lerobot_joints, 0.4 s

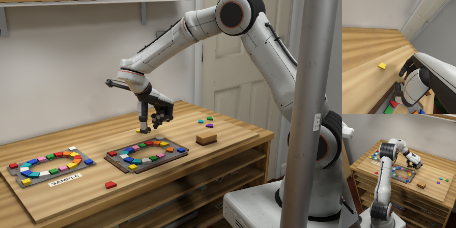R joints -33 32 91 -63 73 87, 644 230 45, -1 -1 -100, 61 -79 0, 14, tips 24 41 154, 24 92 156, 9 62 104, -14 58 90, -31 57 82. Torso joints 447. Base. Camera -536 608 550, 88 -34 -33, -36 -93 -1
{"j1.pos": -33.5, "j2.pos": 31.6, "j3.pos": 91.4, "j4.pos": -63.0, "j5.pos": 73.3, "j6.pos": 87.3, "grip.pos": 11, "thumb_x.pos": 24.1, "thumb_y.pos": 41.2, "thumb_z.pos": 154.4, "index_x.pos": 24.4, "index_y.pos": 92.1, "index_z.pos": 156.1, "middle_x.pos": 9.1, "middle_y.pos": 61.7, "middle_z.pos": 103.7, "ring_x.pos": -14.1, "ring_y.pos": 58.4, "ring_z.pos": 90.2, "little_x.pos": -31.0, "little_y.pos": 56.6, "little_z.pos": 81.7, "t1.pos": 447.0, "forward.pos": 0.0, "left.pos": 0.0, "turn_left.pos": 0.0}

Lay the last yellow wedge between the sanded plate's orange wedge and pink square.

{"j1.pos": -30.5, "j2.pos": 40.7, "j3.pos": 78.1, "j4.pos": -62.0, "j5.pos": 69.3, "j6.pos": 78.7, "grip.pos": 10, "thumb_x.pos": 24.2, "thumb_y.pos": 41.3, "thumb_z.pos": 154.4, "index_x.pos": 24.8, "index_y.pos": 91.7, "index_z.pos": 156.2, "middle_x.pos": 9.1, "middle_y.pos": 61.6, "middle_z.pos": 105.0, "ring_x.pos": -14.1, "ring_y.pos": 56.9, "ring_z.pos": 94.2, "little_x.pos": -30.3, "little_y.pos": 56.1, "little_z.pos": 83.8, "t1.pos": 447.1, "forward.pos": -0.3, "left.pos": 0.0, "turn_left.pos": 0.0}
